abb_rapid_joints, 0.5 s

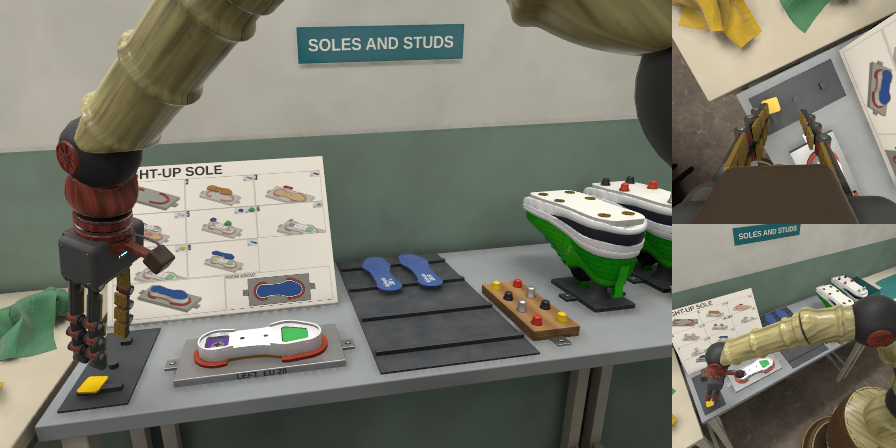R joints -33 22 19 83 -2 38 -14, 637 387 880, 27 15 -95, 74 -66 11, 49. Torso joints 63. Base. Camera 4 331 1202, 86 -42 -30, -45 -89 -4
MoveAbsJ [-33.1,21.9,19.1,82.7,-2.4,38.0,-14.3], vmax, fine, tool0;
g_MoveTo 48.5;
Set_torso [62.8];
Set_base [0.0,0.0,0.0];

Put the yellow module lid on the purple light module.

MoveAbsJ [-34.5,37.3,11.8,66.0,-0.5,63.7,-27.8], vmax, fine, tool0;
Set_base [0.0,-0.1,0.0];
